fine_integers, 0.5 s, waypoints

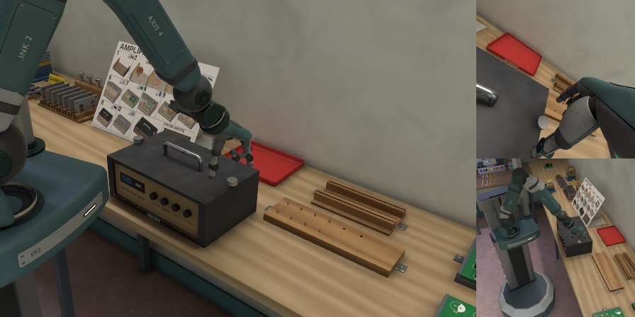R 298 421 174, 0 0 -100, 52 85 0, 60, tips 15 -4 125, 15 99 125, 6 43 74. Base. Camera 664 -472 722, -32 82 -48, 92 39 5
29792,42116,17418,-8477,-30243,14,5993,1486,-373,12492,1485,9900,12523,638,4340,7415,0,0,0

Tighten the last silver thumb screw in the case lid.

28355,36631,25195,-9004,-30094,2,7111,1486,-1167,12362,1511,10582,12355,639,4344,7414,0,0,-2
